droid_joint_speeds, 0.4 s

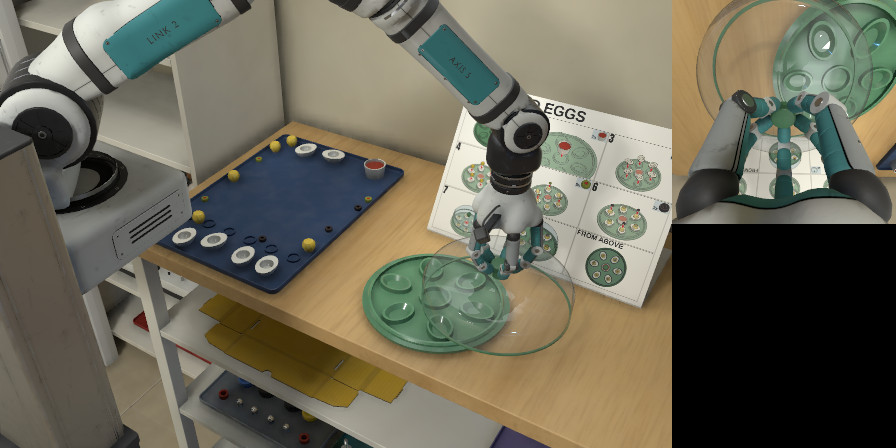R joints 47 54 83 0 43 -84, 482 -444 126, 0 1 -100, 80 61 0, 25, tips 0 -21 147, 19 -6 146, 12 16 146, -12 17 147, -21 -7 147. Torso joints 863. Base. Camera -402 -757 867, 66 47 -58, 56 -83 -4

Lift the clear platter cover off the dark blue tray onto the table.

[0.30, 0.42, -0.80, 0.00, 0.40, 0.13, 0.93, 0.000, 0.000, 0.000, 0.003, -0.002, 0.003, 0.000, 0.000, 0.000, 0.000, 0.000, 0.000, 0.000, 0.000, 0.000, 0.000, 0.000, 0.000, 0.000]
